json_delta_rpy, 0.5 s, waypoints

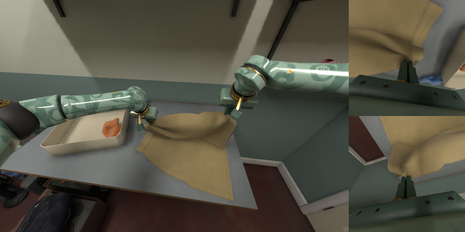R 542 -225 252, 41 -8 -91, 21 98 0, 2. L 607 126 139, 41 -10 -91, 20 98 -2, 3. Base. Head 0 40. Camera 156 0 553, 77 0 -64, 0 -100 0

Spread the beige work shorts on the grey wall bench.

{"right": {"position": {"x": -42.2, "y": 9.4, "z": -34.2}, "rotation": {"roll": 0.0, "pitch": -0.1, "yaw": -1.5}, "grip": 0.00}, "left": {"position": {"x": -19.3, "y": 4.6, "z": -17.3}, "rotation": {"roll": 0.0, "pitch": -2.0, "yaw": -1.7}, "grip": 0.00}, "base": {"forward": -0.1, "left": 0.0, "turn_left": 0.0}}
